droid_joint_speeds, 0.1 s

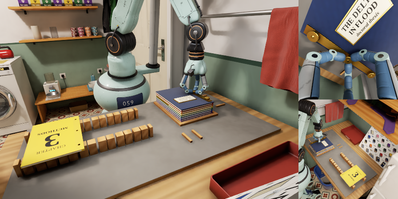R joints -34 17 125 -9 30 -149, 304 219 74, 1 1 -100, -98 -18 -1, 14, tips 0 -16 132, 13 7 132, -13 7 132. Torso joints 257. Base. Camera 884 -243 363, -84 36 -40, 41 91 -4

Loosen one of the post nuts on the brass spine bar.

[0.00, 0.01, -0.02, 0.01, 0.02, -0.59, 1.00, 0.000, 0.000, 0.000, 0.000, 0.000, 0.000, 0.000, 0.000, 0.000, 0.000, 0.000, 0.000, 0.00]
